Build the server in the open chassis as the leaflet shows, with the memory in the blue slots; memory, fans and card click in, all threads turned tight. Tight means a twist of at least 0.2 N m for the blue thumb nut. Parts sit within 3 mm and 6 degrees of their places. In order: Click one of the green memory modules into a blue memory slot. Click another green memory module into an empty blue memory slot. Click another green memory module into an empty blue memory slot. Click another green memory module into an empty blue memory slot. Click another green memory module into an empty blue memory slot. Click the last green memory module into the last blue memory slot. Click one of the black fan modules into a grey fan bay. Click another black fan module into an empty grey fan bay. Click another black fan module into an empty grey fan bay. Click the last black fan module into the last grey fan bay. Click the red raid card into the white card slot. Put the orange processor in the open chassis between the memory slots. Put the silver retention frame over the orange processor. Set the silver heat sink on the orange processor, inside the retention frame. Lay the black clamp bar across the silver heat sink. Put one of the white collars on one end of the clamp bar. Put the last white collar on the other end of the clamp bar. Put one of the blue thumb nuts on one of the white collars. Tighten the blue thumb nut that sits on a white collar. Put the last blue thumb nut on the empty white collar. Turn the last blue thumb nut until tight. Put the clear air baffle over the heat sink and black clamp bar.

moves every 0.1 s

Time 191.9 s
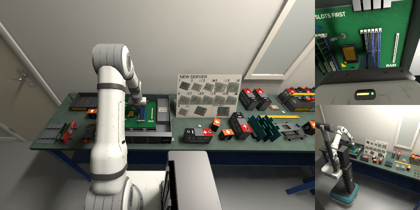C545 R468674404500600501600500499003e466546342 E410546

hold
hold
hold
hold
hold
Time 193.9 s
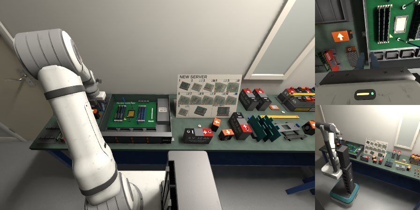C545 R411648385501600500600499499018e442531320 E410546

R445500482
R444500482
R444500482
R445500482
R445501482
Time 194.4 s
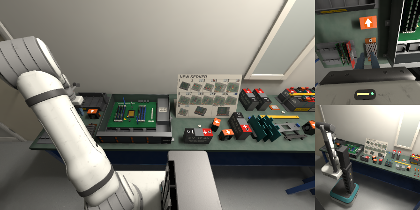C545 R383648376501600500600499499018e429534317 E410546

R445500482
R445500482
R445504482
R447510482
R454522485
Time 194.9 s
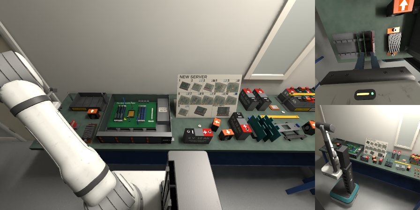C545 R355650368501600500600499499018e414541315 E410546

R464534488
R479538493
R490533497
R499519499
R500507500
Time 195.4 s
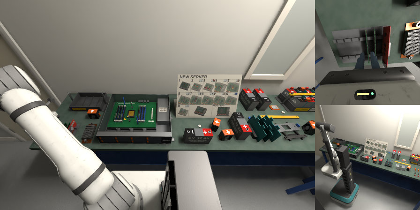C545 R347665365500600500600500499018e404551317 E410546

hold
hold
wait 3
R501512502
R501524504
R501530504
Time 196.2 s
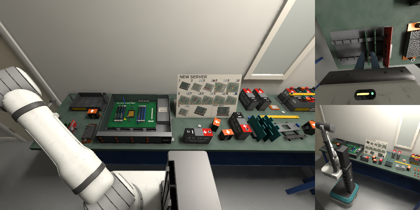C545 R347669366500600500600500499018e403554319 E410546

R500525502
R500514500
R500505500
R500500500
hold
R500500500500500500482
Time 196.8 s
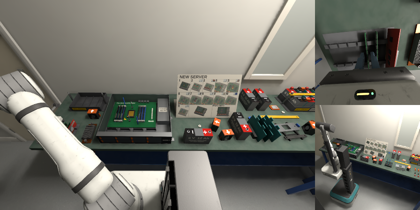C545 R347676366500600500600500499018e401557321 E410546

hold
hold
hold
hold
hold
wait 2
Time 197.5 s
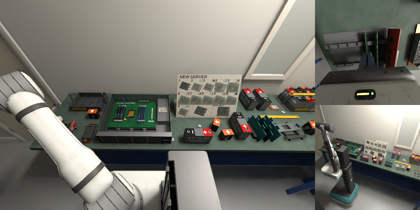C545 R347676366500600500600500499003e401558321 E410546

R500484500
R500467500
R501451500
R505445501
R514445505
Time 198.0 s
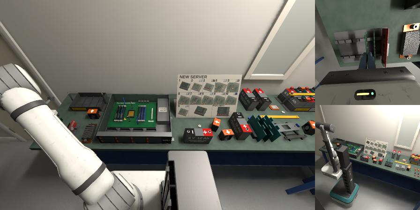C545 R348659366500600500600500499003e406549317 E410546

R526450509
R541465512
R551480516
R556492517
R557497518
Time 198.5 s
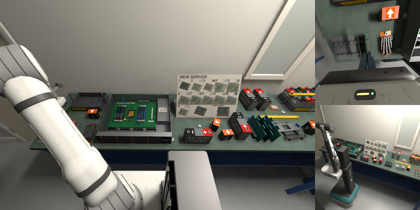C545 R368644373500600500600500499003e422536315 E410546

R558499517
R558500518
R558500518
R558500518
R557499518
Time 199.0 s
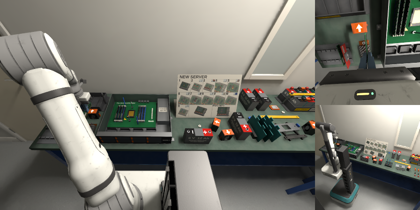C545 R398644381500600500600500499003e436531317 E410546

R557500517
R557500518
R558500518500500500500
R558499518
R558500518
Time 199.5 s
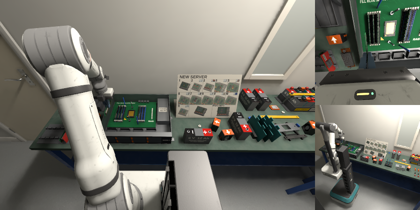C545 R427644390499600500600501499003e449529320 E410546

R557500517
R557500518
R557500518
R557503518
R554513516
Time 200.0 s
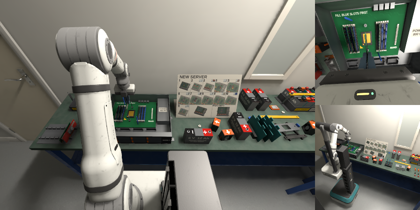C545 R456644399499600500600501499003e461531325 E410546

R549524515
R536539511
R522548507
R510547503
R503537501
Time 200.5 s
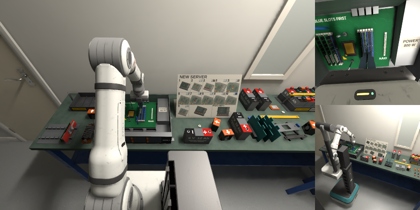C545 R473663404500600500600500499003e469540337 E410546

R500520500
R499507499
hold
hold
hold
R500500500
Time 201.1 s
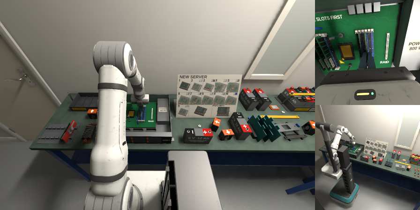C545 R473668404500600500600500499003e469543340 E410546

hold
hold
R500505500
R500511500
R500517500
R500518500
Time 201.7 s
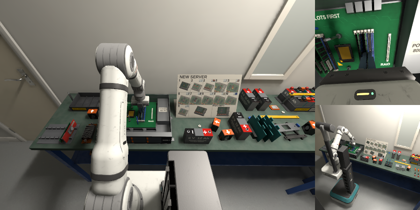C545 R473672404500600500600500499003e469545342 E410546

R500520500
R500524500
R500524500
R500518500
R500509500
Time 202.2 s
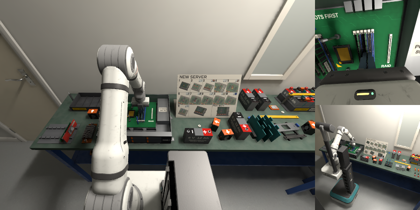C545 R473674405500600501600500499003e469547344 E410546

R500500500
R500498500
hold
hold
R500497500499500500510
R500497500499500500507
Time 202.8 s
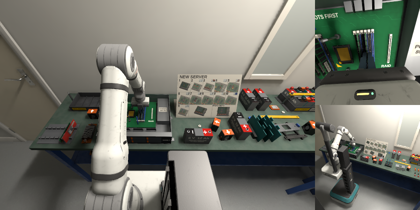C545 R473674404500600501600500499003e469546342 E410546

hold
hold
hold
hold
R500486500
